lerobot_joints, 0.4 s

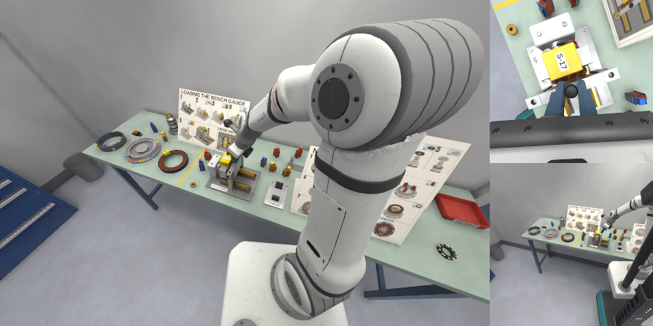R joints -25 11 124 22 29 128, 466 233 168, 20 29 -94, 85 -52 1, 17. Torso joints 506. Base. Head 4 49. Camera 1 156 684, 65 5 -76, 8 -100 0
{"j1.pos": -24.8, "j2.pos": 10.7, "j3.pos": 124.4, "j4.pos": 22.5, "j5.pos": 29.0, "j6.pos": 127.8, "grip.pos": 16, "t1.pos": 506.0, "forward.pos": 0.0, "left.pos": 0.0, "turn_left.pos": 0.0, "pan.pos": 4.5, "tilt.pos": 49.3}

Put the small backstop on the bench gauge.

{"j1.pos": -24.8, "j2.pos": 12.4, "j3.pos": 125.3, "j4.pos": 24.7, "j5.pos": 26.5, "j6.pos": 125.3, "grip.pos": 0, "t1.pos": 506.1, "forward.pos": 0.0, "left.pos": 0.0, "turn_left.pos": 0.0, "pan.pos": 4.3, "tilt.pos": 49.4}
